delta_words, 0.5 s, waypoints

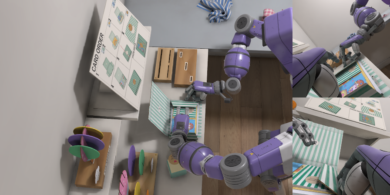R 57 1582 981, -68 71 -20, -73 -60 33, 0, tips 21 44 81, 16 52 126, 6 44 74, -10 40 66. L 35 1549 834, 5 89 45, -10 45 -89, 85, tips 16 23 117, 21 -114 119, 5 -41 64, -13 -116 116. Base. Camera 1596, -7 84 53, 100 9 0

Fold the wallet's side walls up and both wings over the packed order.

R right 1 down 2 near 3 tipaway 0t500501500i502487495m500500500r500500500 L away 3 tipaway 1 close 2t499498501i500500500m500500500r500500500 B500500500
